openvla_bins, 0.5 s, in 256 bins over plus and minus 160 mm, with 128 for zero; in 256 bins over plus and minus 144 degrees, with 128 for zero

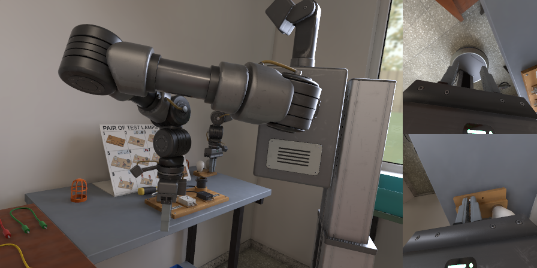R 58 194 1488, -9 99 12, -64 4 -77, 6. L -92 227 710, -9 99 12, -3 -13 99, 50. Base. Camera 403, 9 -99 -12

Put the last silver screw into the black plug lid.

153 99 110 132 88 123 0 128 128 128 128 128 128 116 128 128 128
